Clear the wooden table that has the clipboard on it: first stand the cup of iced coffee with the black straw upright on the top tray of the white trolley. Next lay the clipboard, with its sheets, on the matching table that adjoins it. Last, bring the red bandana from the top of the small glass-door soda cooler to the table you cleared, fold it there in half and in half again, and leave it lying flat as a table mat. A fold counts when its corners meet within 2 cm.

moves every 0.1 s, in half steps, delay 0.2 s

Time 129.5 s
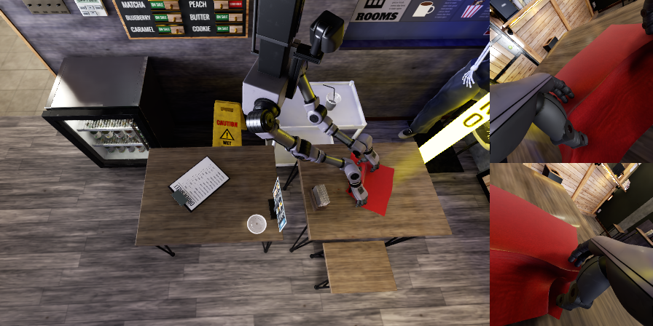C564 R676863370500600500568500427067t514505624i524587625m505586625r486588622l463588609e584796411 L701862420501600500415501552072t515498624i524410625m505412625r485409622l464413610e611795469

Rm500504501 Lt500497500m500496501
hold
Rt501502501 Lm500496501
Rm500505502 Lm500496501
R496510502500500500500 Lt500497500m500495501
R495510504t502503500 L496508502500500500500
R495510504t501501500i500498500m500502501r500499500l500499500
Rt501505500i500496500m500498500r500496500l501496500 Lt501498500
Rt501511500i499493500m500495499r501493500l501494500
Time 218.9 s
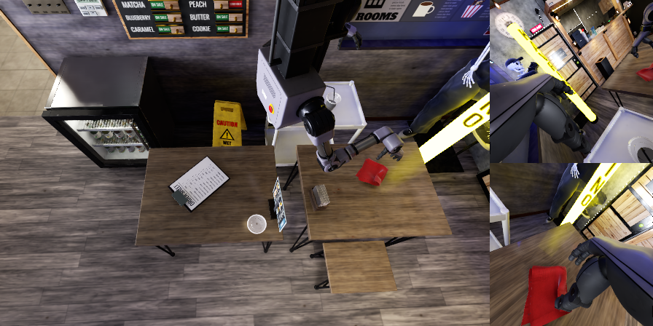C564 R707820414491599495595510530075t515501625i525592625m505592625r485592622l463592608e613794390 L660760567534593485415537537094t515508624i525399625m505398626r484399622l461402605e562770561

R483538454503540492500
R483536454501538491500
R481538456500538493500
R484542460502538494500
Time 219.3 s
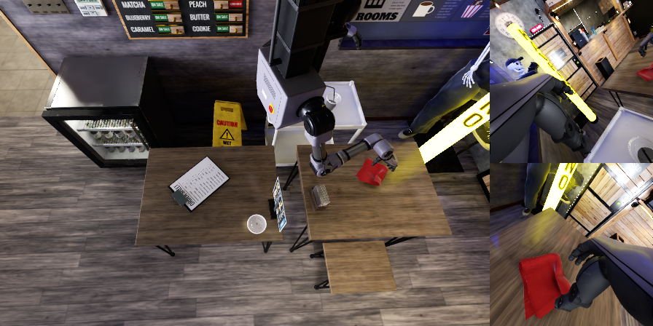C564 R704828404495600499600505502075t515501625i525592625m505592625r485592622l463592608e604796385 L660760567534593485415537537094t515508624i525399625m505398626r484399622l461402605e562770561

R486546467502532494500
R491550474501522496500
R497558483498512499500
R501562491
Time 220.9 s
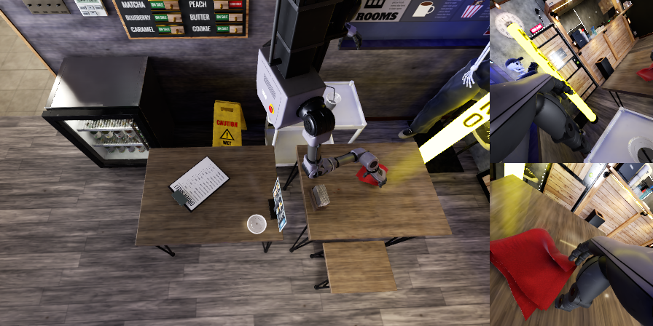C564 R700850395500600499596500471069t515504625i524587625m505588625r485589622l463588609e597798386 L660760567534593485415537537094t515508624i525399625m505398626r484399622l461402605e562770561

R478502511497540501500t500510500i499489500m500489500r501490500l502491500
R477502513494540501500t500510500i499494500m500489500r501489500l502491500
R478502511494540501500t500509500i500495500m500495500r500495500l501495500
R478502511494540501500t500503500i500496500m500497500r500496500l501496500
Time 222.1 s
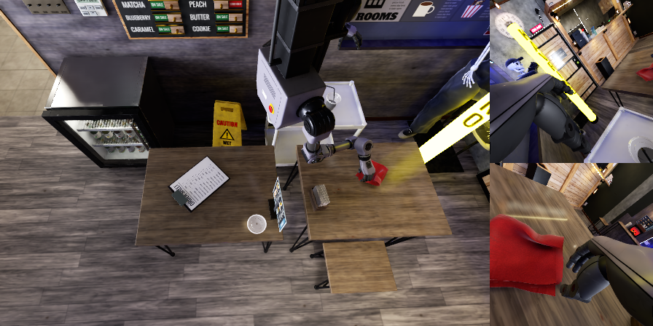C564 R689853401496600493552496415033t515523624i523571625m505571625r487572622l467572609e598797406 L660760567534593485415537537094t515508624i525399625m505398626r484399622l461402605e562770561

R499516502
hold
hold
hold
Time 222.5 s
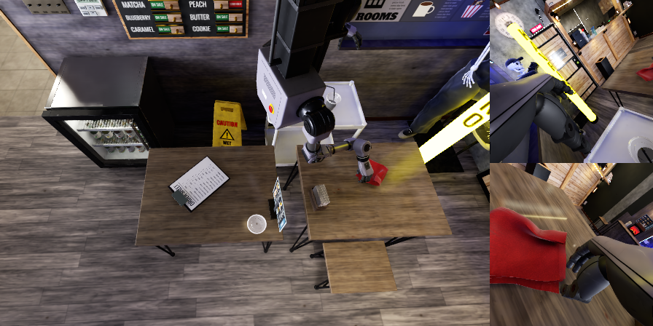C564 R688857401496600493552496415033t515523624i523571625m505571625r487572622l467572609e599797406 L660760567534593485415537537094t515508624i525399625m505398626r484399622l461402605e562770561

R501510498
R501520498
R500524500
R500522500
R500516500
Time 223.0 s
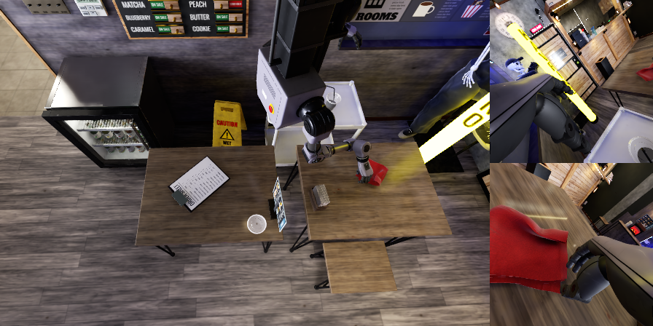C564 R688859401496600493552496415033t515523624i523571625m505571625r487572622l467572609e599797406 L660760567534593485415537537094t515508624i525399625m505398626r484399622l461402605e562770561

hold
R500500500
hold
hold
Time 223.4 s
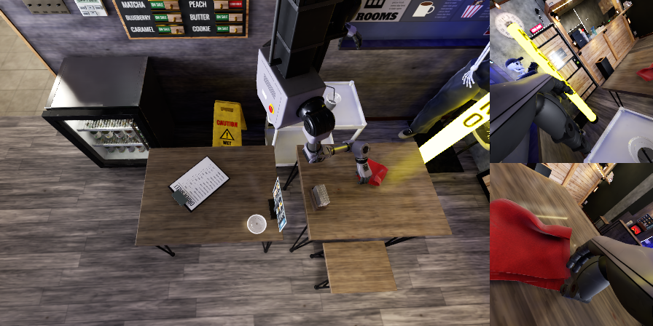C564 R688862401496600493552496415033t515523624i523571625m505571625r487572622l467572609e600797406 L660760567534593485415537537094t515508624i525399625m505398626r484399622l461402605e562770561

hold
hold
R499500502
hold
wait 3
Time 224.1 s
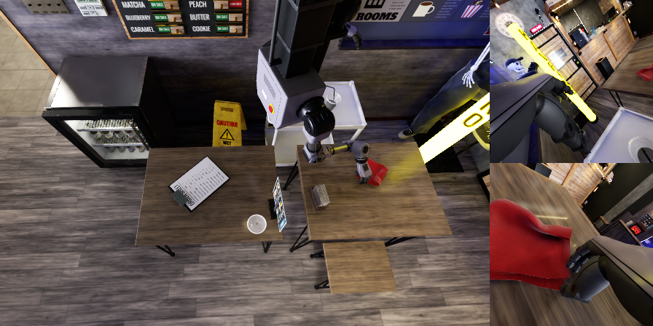C564 R688862401496600493552496415033t515523624i523571625m505571625r487572622l467572609e599797407 L660760567534593485415537537094t515508624i525399625m505398626r484399622l461402605e562770561

R500502500
R500504500
R500506500
R500506500
hold
R498506499
hold
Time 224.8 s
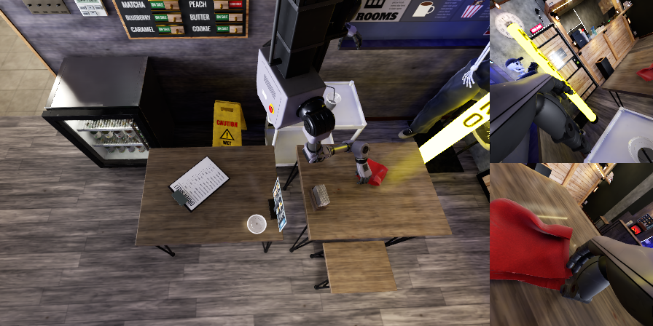C564 R688862401496600493552496415033t515522624i523571625m505571625r487572622l467572609e600797407 L660760567534593485415537537094t515508624i525399625m505398626r484399622l461402605e562770561

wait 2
R497504501502500501500
hold
R498504499503500502500
hold
Rt500500501i500501501
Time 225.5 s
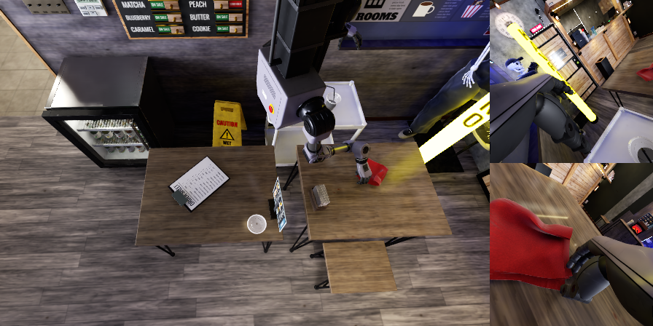C564 R688862401495600495552498415033t515523624i523571625m505571625r487572622l467572609e600797406 L660760567534593485415537537094t515508624i525399625m505398626r484399622l461402605e562770561

Ri500501501
hold
R497506501t500500499
Ri500502500
Rt500504499i500498500m500498500r500497500l500498500
R495506504i500495500m500495500r500495500l501495500
R496506507500500500500r500495500
R492506509t500503501i499494500m500495500r500494500l501495500
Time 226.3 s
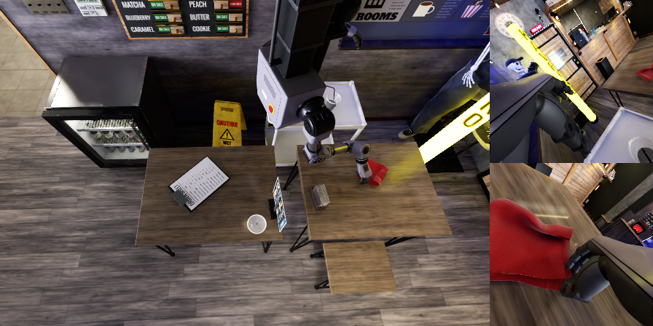C564 R689862401495600495552498415028t515525624i522569626m505569625r487569622l467570609e600797406 L660760567534593485415537537094t515508624i525399625m505398626r484399622l461402605e562770561

R492506509i499494500m500495500r500495500l501495500
R492506509t500504500
R493508507t500506499i500495499r500497500l501497500
Rt501516495i499490497m500496498r501494500l501495500
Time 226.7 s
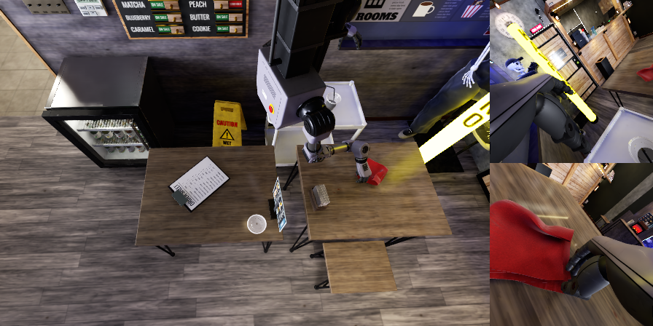C564 R688862402496600494552497415019t515529625i522563626m505562625r488563622l468563609e599797407 L660760567534593485415537537094t515508624i525399625m505398626r484399622l461402605e562770561

R494506506t502523492i499487496m500494498l501495500
Rt502515494i499491497r500496500l501496500
Rt501504499i500497499m500498500r500497500l501497500
Rt499486505i501508502m500505502r500505500l499505500
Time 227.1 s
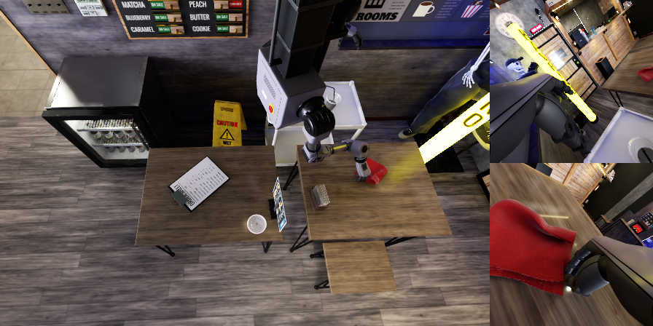C564 R687863403496600495552498415000t516546620i521555623m505557623r488557622l470558610e599797408 L660760567534593485415537537094t515508624i525399625m505398626r484399622l461402605e562770561

Ri501509503
R500500500i501510502
Rt499490502i501509502
Rt499490502
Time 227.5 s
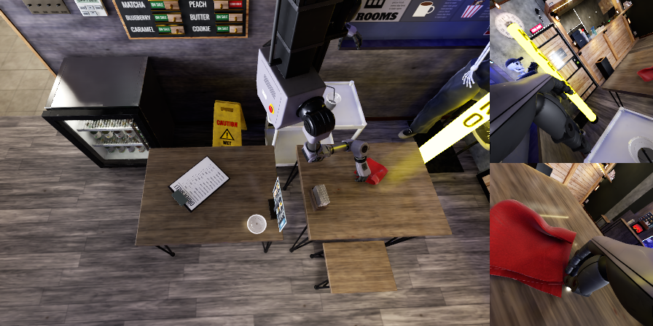C564 R687862403495600495552498415007t515538623i521559625m505561625r488562622l469563610e599797408 L660760567534593485415537537094t515508624i525399625m505398626r484399622l461402605e562770561

Rt500496501i501506502
Rt500501500
hold
hold
R498492499i500503501
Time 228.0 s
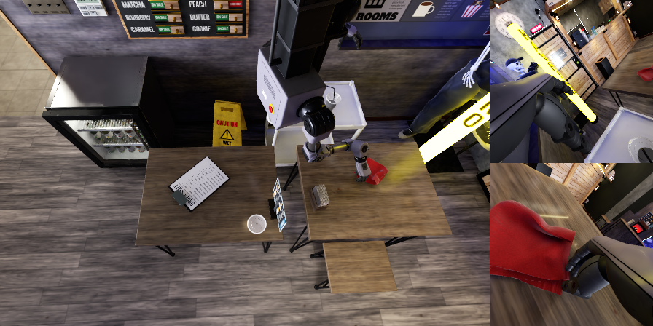C564 R687862403496600495552498415017t515531625i522564626m505562625r488562622l469563610e599797408 L660760567534593485415537537094t515508624i525399625m505398626r484399622l461402605e562770561

R498482499i500502500
R498484499i500500499
Ri500497499
Ri500497499
Ri500497500
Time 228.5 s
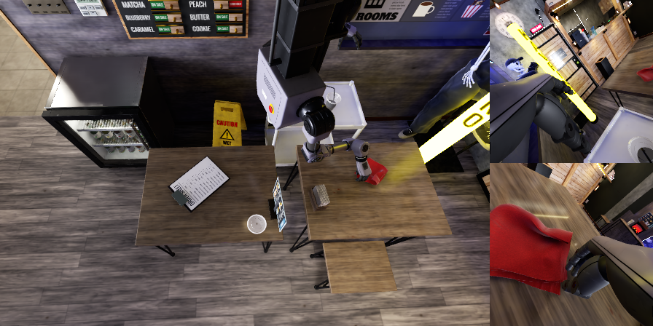C564 R687860403495600495552498415017t515531624i522565626m505562625r488562622l469563610e598797407 L660760567534593485415537537094t515508624i525399625m505398626r484399622l461402605e562770561

R502500501t500498500i500501500m500502500r500502500l500502500
R501498506498506499500t500495500i500505500m500506500r499506500l499505500
R500496510498510499500t500493500i501507500m500508500r499508500l498507500
R499496512498512499500
R499498509498512499500
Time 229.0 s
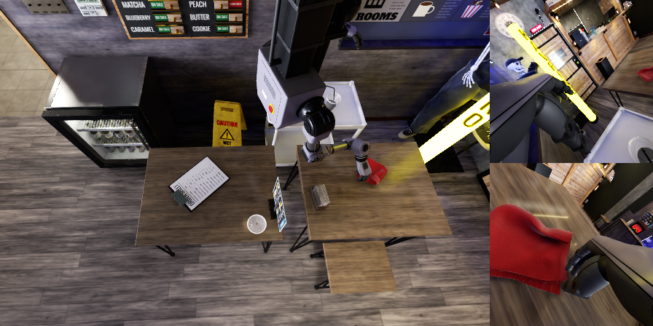C564 R687859404496600494550497413023t515528625i522566625m505566625r488566622l468567610e599797409 L660760567534593485415537537094t515508624i525399625m505398626r484399622l461402605e562770561

R499502504
R500508500
R498514499
R498514499
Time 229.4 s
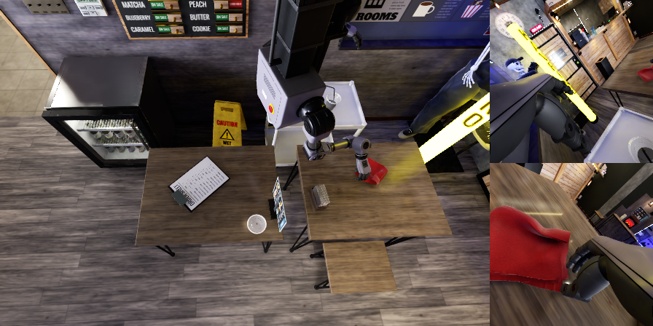C564 R687859405496600494544496410031t515524624i523570626m505570625r487570622l467570610e600796410 L660760567534593485415537537094t515508624i525399625m505398626r484399622l461402605e562770561

R500508500
hold
hold
hold
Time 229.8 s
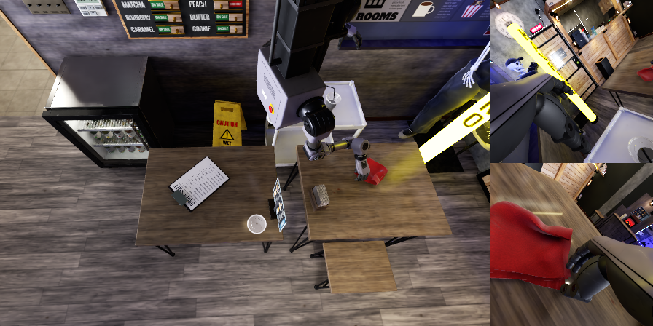C564 R687861405496600494544496410031t515524624i523570626m505570625r487570622l467570610e600796410 L660760567534593485415537537094t515508624i525399625m505398626r484399622l461402605e562770561

R500502500
R500506500
R500508500
R500508500
R498510499t501500500
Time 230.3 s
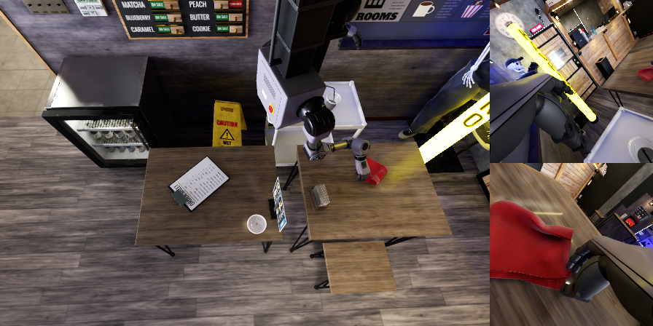C564 R687862405496600494544496410031t514524624i523570625m505570625r487570622l467570610e601796410 L660760567534593485415537537094t515508624i525399625m505398626r484399622l461402605e562770561

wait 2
R497508501t502501500
Rt503501500
R497506501
hold
Ri500501500
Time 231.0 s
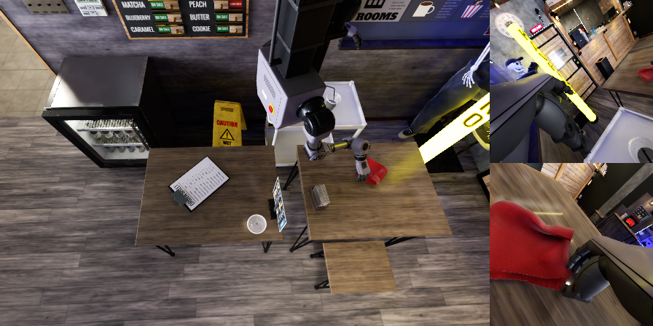C564 R687862405496600494544496410031t515524624i522569625m505570625r487570622l467570610e601796410 L660760567534593485415537537094t515508624i525399625m505398626r484399622l461402605e562770561

hold
R497508501497498501500t501503500i500497500m500496500r500496500l501497500
R497508505497496501500t500504500i500496500m500495500r501494500l501495500
R496508507497492501500i500496500m500495500
R494508506497490498500t501504500i500497500
R494508506497492498500t501505499i500497499r500497500l501497500
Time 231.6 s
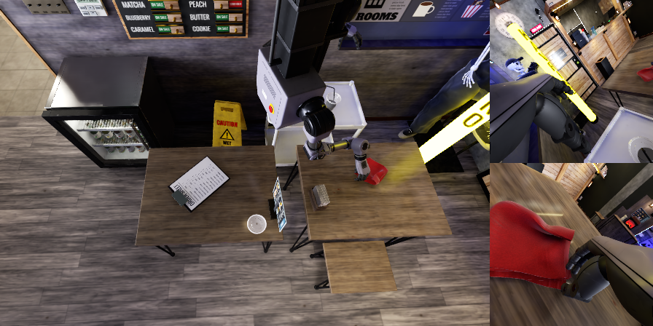C564 R687862406496600493547495412025t514526624i522567625m505565625r488565622l468566610e600796411 L660760567534593485415537537094t515508624i525399625m505398626r484399622l461402605e562770561

Rt502515496i499492498m500496498r500495500l501495500
Rt503524492i499487496m500493497
Rl501497500
Rt502510496m500496499r500498500l501497500
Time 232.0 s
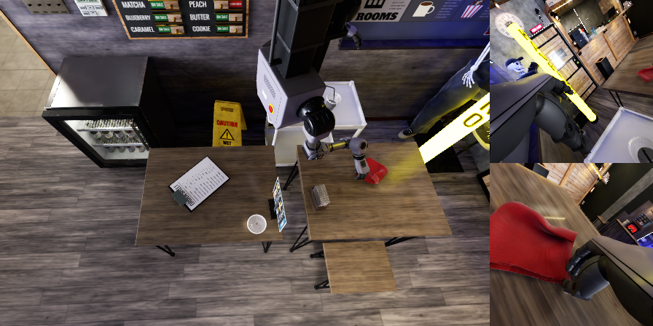C564 R687863407497600491550494414005t515540621i522559624m505561624r488560622l469562610e599797411 L660760567534593485415537537094t515508624i525399625m505398626r484399622l461402605e562770561

Rt502504499i500495499m500499501r500497500
Rt501501500i500496499l501497500
Rt501498501i500497500r500497500
Rt501496502i500499501m500500501l500498500
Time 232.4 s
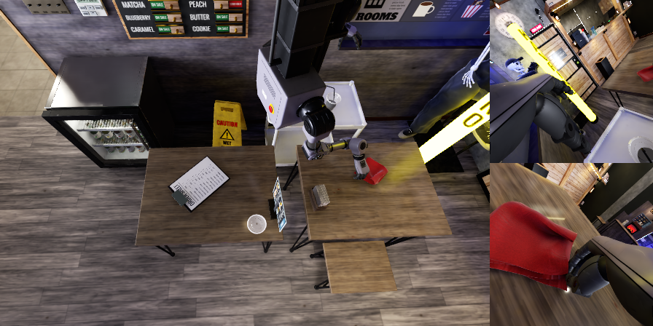C564 R687863406498600491550493414000t515542620i521558624m505557624r488557622l470558610e599797411 L660760567534593485415537537094t515508624i525399625m505398626r484399622l461402605e562770561

Rt501504499i500495499m500498500
R497504501t502514495i499491497m500495499r500498500l500499500
R497502501t502516493i499490496m500495498l500498500
R497496501t502515494m500496499r500498500
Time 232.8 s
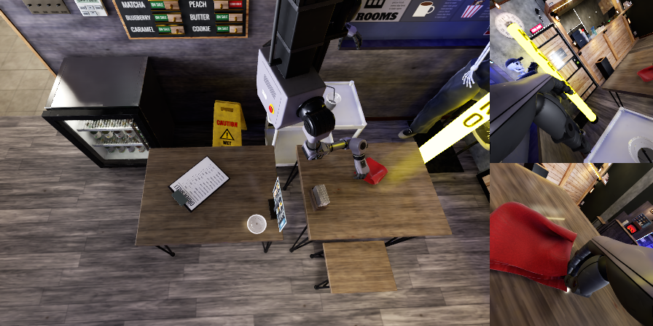C564 R687863406498600491550493414000t515542621i521557624m505555624r489555622l470556610e599797411 L660760567534593485415537537094t515508624i525399625m505398626r484399622l461402605e562770561

R497490501m500497499l500498500
R499484502i499491497r500498500
R502484501t500489505i500504502m500502502r500497500l501497500
R502490501t500493505i500500502m500498502r501494500l501494500
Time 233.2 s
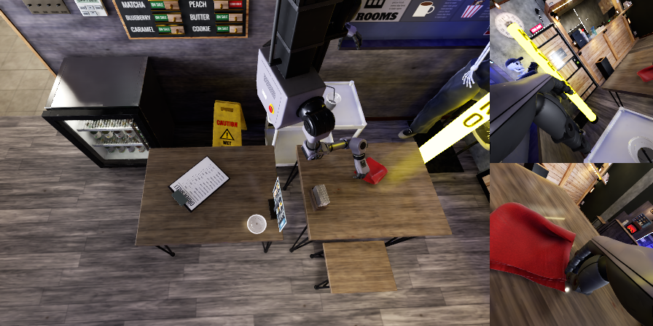C564 R686861406497600491550494414000t515547619i521555624m505553623r489553622l470554610e598797411 L660760567534593485415537537094t515508624i525399625m505398626r484399622l461402605e562770561

R500496500t500495504i500499501
Rt500502501i500496500m500496500r500500499l500500499
Rt500502499m500499499
R499498494t501503498i500499499r500504500l499504500
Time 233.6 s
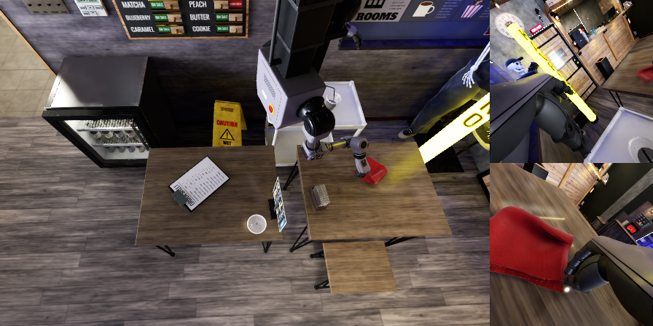C564 R686859407497600491550494414000t515541624i521554625m505552625r489548622l472549609e598797411 L660760567534593485415537537094t515508624i525399625m505398626r484399622l461402605e562770561

R498490482t500495500i501506500m500507500r499509501l498509501
R497482464t500485501i501514501m500515501r499513500l497513501
R497474447t500481501i502517501m500517501r499516500l497514500
R503472439500494500500i501512500m500513500r499510500
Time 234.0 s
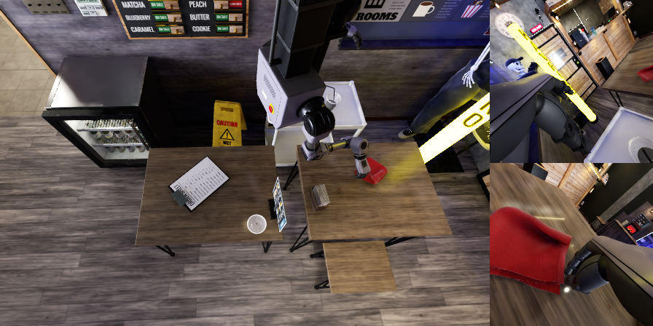C564 R686858403497600491550494414008t515536624i522560625m505558625r488558622l469559610e597797408 L660760567534593485415537537094t515508624i525399625m505398626r484399622l461402605e562770561

R514478440503482499500r499509500l498508500
R528484441503472499500m500503500l499506500
R536490443503464499500
R543492444504462498500
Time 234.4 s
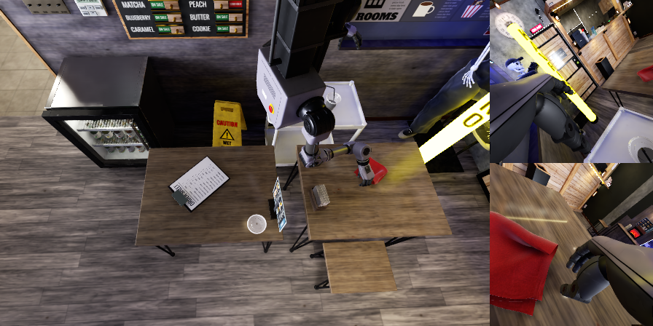C564 R688853391498600492559495419034t515522624i523572625m505571625r487571622l467571610e595799397 L660760567534593485415537537094t515508624i525399625m505398626r484399622l461402605e562770561

R543496447504462498500
R540496448504462498500
R541494446504462498500
R541496446504462498500
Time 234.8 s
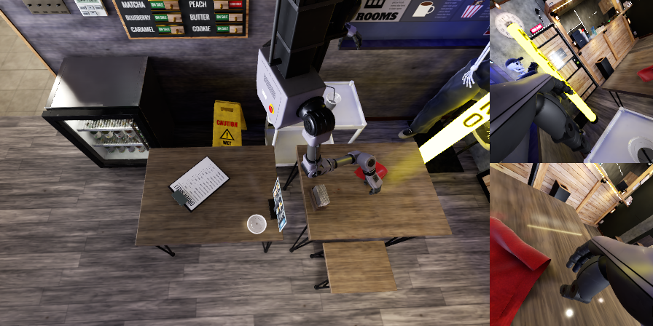C564 R697852380501600495579496439035t515522624i523572625m505572625r487572622l467573610e597797382 L660760567534593485415537537094t515508624i525399625m505398626r484399622l461402605e562770561

R538498448504462498500
R531500454504460498500
R521502461504462498500
R513504470502462497500
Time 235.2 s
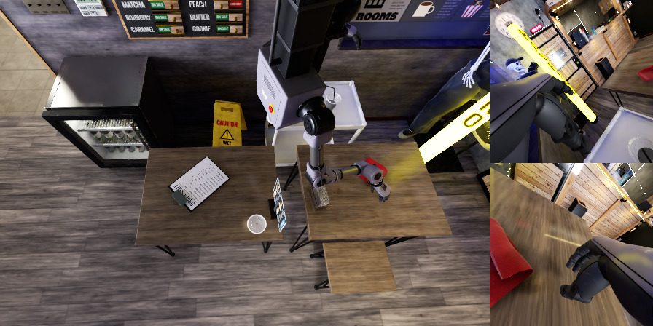C564 R705852369503600498593496463035t515522624i523572625m505572625r487572622l467573610e600793368 L660760567534593485415537537094t515508624i525399625m505398626r484399622l461402605e562770561

R507506478501462496500
R504506483501462496500
R503506485501462496500
R503508485501462496500
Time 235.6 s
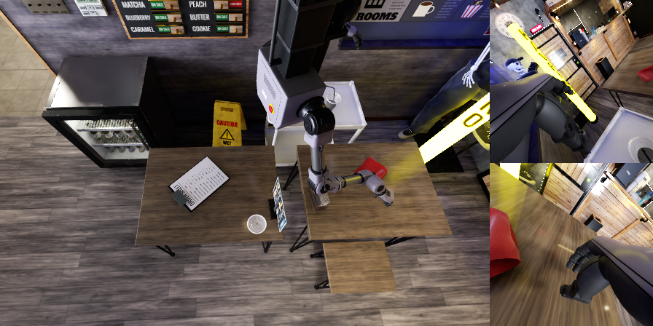C564 R707853364506600500599494489035t515522624i523572625m505572625r487572622l467573610e601789359 L660760567534593485415537537094t515508624i525399625m505398626r484399622l461402605e562770561

R500508486502460497500
R499508487502460497500
R499508487501462496500
R497510486501462496500
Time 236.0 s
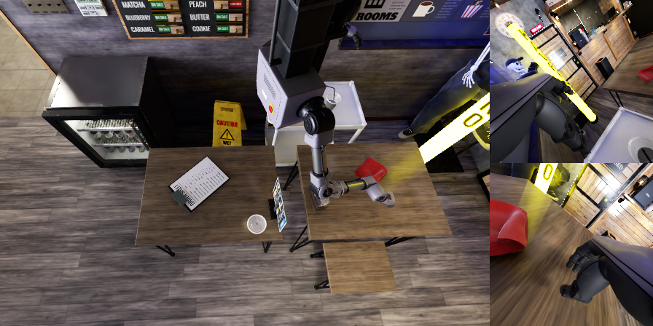C564 R707854362508600503598492517035t515522624i523572625m505572625r487572622l467573610e602785352 L660760567534593485415537537094t515508624i525399625m505398626r484399622l461402605e562770561

R497510486502462497500
R500508486502460497500
R499508487501460496500
R498508489501464496500
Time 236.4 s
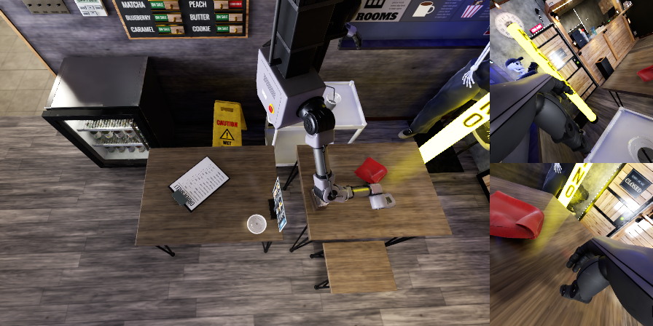C564 R707856359510599506590489542035t515522624i523572625m505572625r487572622l467573610e606780347 L660760567534593485415537537094t515508624i525399625m505398626r484399622l461402605e562770561

R498506492502470497500
R499504494501478498500
hold
hold
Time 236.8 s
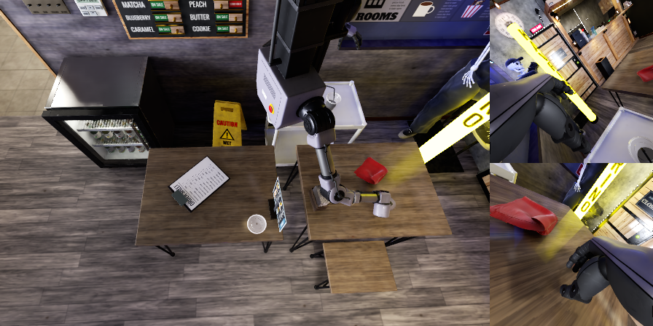C564 R707857357511599509578486561035t515522624i523572625m505572625r487572622l467573610e612777345 L660760567534593485415537537094t515508624i525399625m505398626r484399622l461402605e562770561

hold
hold
R501498503500508500500t500503500i500497500m500497500r500497500l500498500
R502494508501518503500t500507499m500498499l501497500
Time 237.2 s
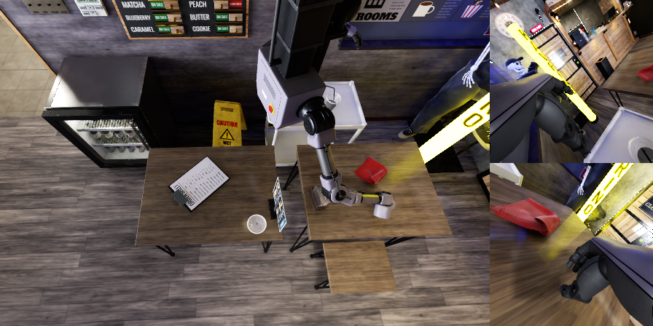C564 R707858357511599509578486562035t515522624i523572625m505572625r487572622l467573610e612777345 L660760567534593485415537537094t515508624i525399625m505398626r484399622l461402605e562770561

R501490513499528504500t500502500i500499500m500499500r500499500l500499500
R503486517499534504500i500499500m500499500r500499500l500499500
R504484519498538503500
R504484519498540503500
